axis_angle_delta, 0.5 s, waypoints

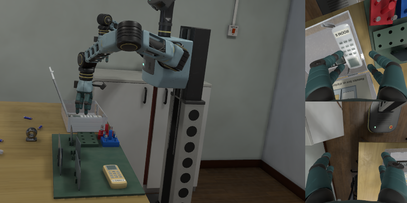R 272 -420 272, 0 0 -100, 0 100 0, 112, tips 19 -66 131, 19 66 131, -19 66 131, -19 -66 131. L 426 96 105, 1 -1 -100, 30 95 -1, 57, tips 19 37 131, 19 -37 131, -19 -36 131, -19 36 131. Base. Camera 623 1634 525, -31 -92 -23, -95 29 10

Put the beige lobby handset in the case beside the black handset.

right position: 0.0 0.1 0.0; thumb: 0.0 0.0 0.0; index: 0.0 0.0 0.0; middle: 0.0 0.0 0.0; ring: 0.0 0.0 0.0
left position: -5.0 21.8 -0.1; rotation: 0.01 0.02 -1.00 33.7; gripper: 5.8; thumb: 0.0 0.0 0.0; index: 0.0 -0.1 0.0; middle: 0.0 0.0 0.0; ring: 0.0 0.0 0.0
base: 0.0 0.0 0.0
